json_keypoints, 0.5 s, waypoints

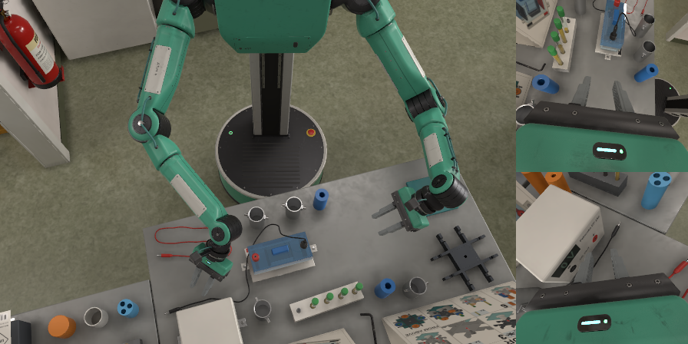R 844 -210 78, 60 -40 -69, -55 -84 1, 32. L 687 302 187, 18 -67 -72, -97 -26 0, 40. Camera 1096 -9 1361, -44 -2 -90, -1 100 -2
{"right": {"points": [771.6, -161.6, 160.6, 858.1, -188.4, 77.7, 829.8, -231.5, 78.2]}, "left": {"points": [666.0, 382.6, 273.5, 658.3, 294.0, 187.4, 716.5, 309.7, 187.2]}}

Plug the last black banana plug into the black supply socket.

{"right": {"points": [779.0, -155.0, 135.0, 865.2, -195.5, 57.6, 831.6, -234.6, 57.7]}, "left": {"points": [666.1, 382.8, 273.2, 658.3, 294.3, 187.1, 716.6, 309.9, 186.9]}}
